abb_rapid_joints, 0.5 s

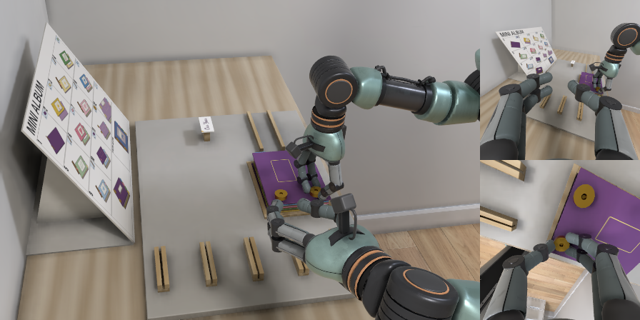R joints -13 -5 118 -5 -104 63, 339 -218 859, 0 0 -100, 41 -91 0, 14, tips 0 -15 145, 12 17 146, -12 15 146. L joints -1 5 106 79 -76 18, 474 41 1045, 28 -94 -20, -96 -29 0, 23, tips 0 21 145, 12 -20 146, -12 -19 146. Torso joints 812. Base. Camera 669 601 1554, -17 -79 -59, -98 19 3
T_ROB_R: MoveAbsJ [-13.5,-5.2,118.1,-5.0,-104.3,63.4], vmax, fine, tool0;
T_ROB_R: g_MoveTo 13.7;
T_ROB_R: Set_thumb [0.0,-15.2,144.8];
T_ROB_R: Set_index [11.5,16.6,145.9];
T_ROB_R: Set_middle [-11.5,14.6,145.8];
T_ROB_L: MoveAbsJ [-1.0,4.9,105.6,79.1,-75.8,18.5], vmax, fine, tool0;
T_ROB_L: g_MoveTo 23.1;
T_ROB_L: Set_thumb [0.0,20.8,144.8];
T_ROB_L: Set_index [11.5,-19.6,146.3];
T_ROB_L: Set_middle [-11.5,-19.3,146.2];
Set_torso [811.8];
Set_base [0.0,0.0,0.0];

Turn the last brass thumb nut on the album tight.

T_ROB_R: MoveAbsJ [-13.0,-5.2,117.5,-5.3,-104.1,123.0], vmax, fine, tool0;
T_ROB_R: g_MoveTo 0.5;
T_ROB_R: Set_thumb [0.0,6.7,134.2];
T_ROB_R: Set_index [11.5,-1.4,138.6];
T_ROB_R: Set_middle [-11.5,-2.7,138.2];
T_ROB_L: MoveAbsJ [-0.9,4.8,105.6,78.9,-75.9,18.5], vmax, fine, tool0;
T_ROB_L: g_MoveTo 23.2;
T_ROB_L: Set_thumb [0.0,20.9,144.8];
T_ROB_L: Set_index [11.5,-19.7,146.2];
T_ROB_L: Set_middle [-11.5,-19.4,146.1];
Set_base [0.1,-0.1,0.0];
